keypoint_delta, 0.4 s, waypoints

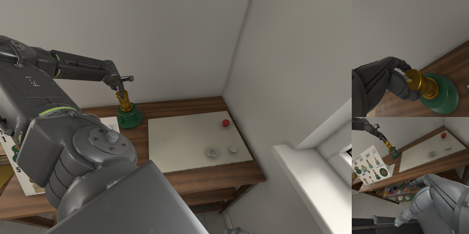R 137 486 -5, -89 42 -16, 2 39 92, 81, tips 13 -10 103, 18 89 104, 3 89 105, -11 90 102, -24 88 86. L -276 481 608, -1 100 -2, 30 -2 -95, 53, tips 13 -7 105, 20 -72 105, 5 -72 105, -8 -34 53, -18 -33 48. Base. Head 50 47. Camera 1501, 0 73 68, 100 0 0

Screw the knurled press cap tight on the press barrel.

R500500501 L498499499458501518541499489t501477497i499511499m500513498r499500498l500500497 E499500
